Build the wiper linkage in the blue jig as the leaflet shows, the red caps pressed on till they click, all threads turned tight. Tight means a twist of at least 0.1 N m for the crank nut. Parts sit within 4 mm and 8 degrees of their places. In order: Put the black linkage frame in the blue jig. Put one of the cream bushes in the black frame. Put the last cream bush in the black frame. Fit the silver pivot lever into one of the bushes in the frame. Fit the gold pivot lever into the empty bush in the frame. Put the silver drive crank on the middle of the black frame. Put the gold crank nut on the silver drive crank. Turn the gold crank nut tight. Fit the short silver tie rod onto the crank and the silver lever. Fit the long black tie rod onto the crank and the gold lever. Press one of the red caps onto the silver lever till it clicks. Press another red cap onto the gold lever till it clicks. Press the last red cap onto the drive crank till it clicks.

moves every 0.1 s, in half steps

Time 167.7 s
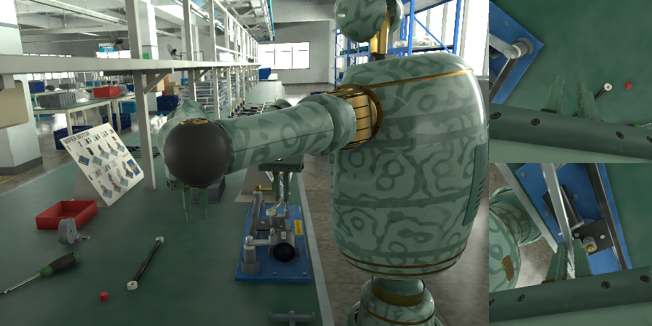C514 R521587491501600501405500531011e543546559 L470581451500600501408500461020e483527380

R500504502511498495500
R500502500508498497500
hold
R502500500
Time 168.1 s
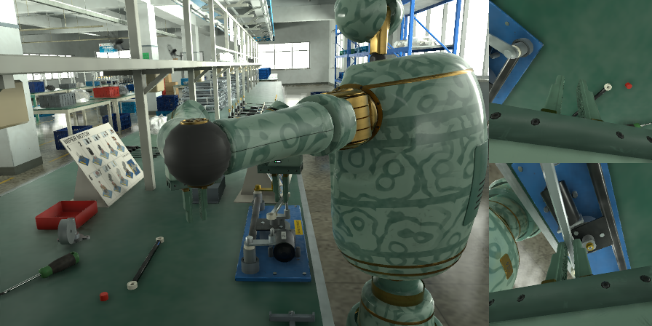C514 R521587491503600506405501530011e541543557 L470581451500600501408500461020e483527380

hold
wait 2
R502504498
R502510498
R502512498
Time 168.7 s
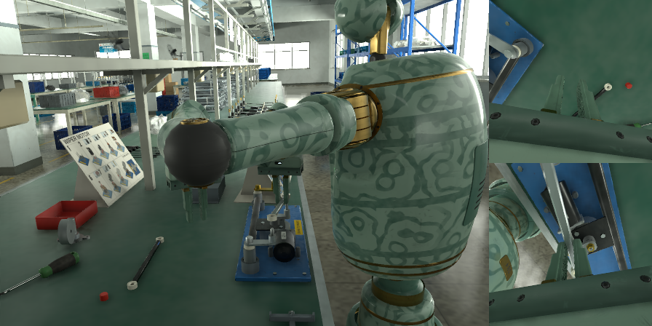C514 R521589491503600506405501530011e541544556 L470581451500600501408500461020e483527380

R502510500
R500510500
R500512500
R500514500
